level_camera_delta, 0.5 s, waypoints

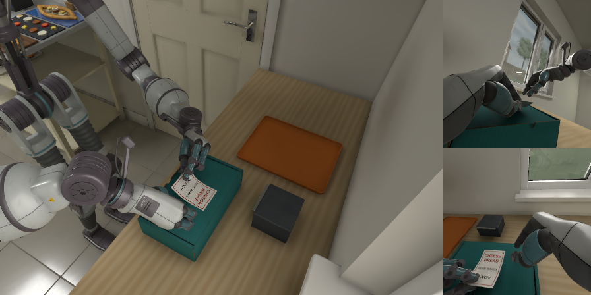R -76 637 373, 32 84 43, 78 2 -63, 3, tips 22 41 153, 24 75 155, 9 55 93. L -85 668 503, -23 31 -92, -66 65 39, 0, tips 22 -50 152, 25 -65 154, 9 -56 78. Base. Camera 783, 2 74 68, 100 -3 0

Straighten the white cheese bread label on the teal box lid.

R515511529500501500501t500500500i500500500m499500499 L500500500500500500500t504489497i502510496m500500500 B500500500
